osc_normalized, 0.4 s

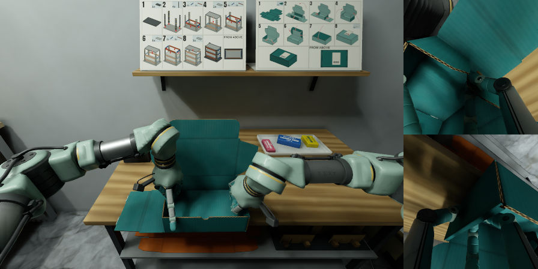R 482 -120 48, 41 10 -91, -5 100 8, 12, tips 0 -21 145, 5 10 141, -6 9 142. L 495 102 48, 1 0 -100, 30 96 0, 73, tips 0 6 145, 101 -59 123, -7 -6 147. Base. Head 0 31. Camera 116 0 520, 86 0 -52, 0 -100 0

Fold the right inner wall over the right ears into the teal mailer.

[-0.024, 0.097, -0.059, -0.177, 0.376, -0.050, 0.75, 0.000, -0.136, 0.054, 0.102, 0.090, 0.072, -0.118, 0.091, 0.083, 0.001, -0.001, 0.000, 0.000, 0.000, 0.000, 0.19, 0.000, 0.000, 0.000, 0.000, 0.000, 0.000, 0.000, 0.000, 0.000, 0.000, 0.000, 0.000, 0.000, 0.000]
